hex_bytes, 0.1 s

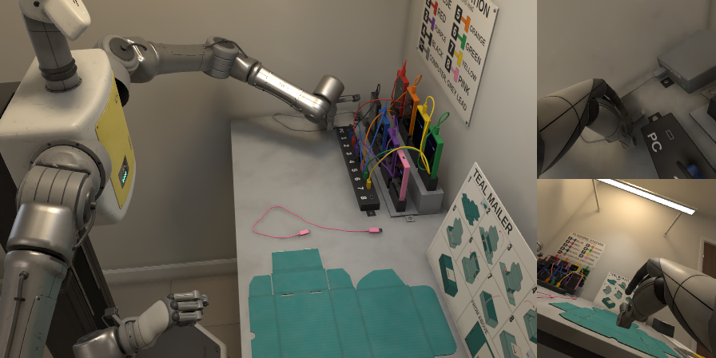R -177 926 663, 81 44 38, 47 -88 2, 9, tips 17 33 122, 18 68 124, 7 47 81, -11 44 71. L 161 1011 1450, 6 100 1, 12 0 -99, 8, tips 17 -33 123, 18 -68 124, 7 -47 80, -11 -43 71. Base. Camera 1025, -3 65 76, 100 4 0

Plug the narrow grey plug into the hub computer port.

800800800800800800E9D8008008008008008008008008008008008008047FF84C800800800EBC800800800800800800800800800800800800800800800
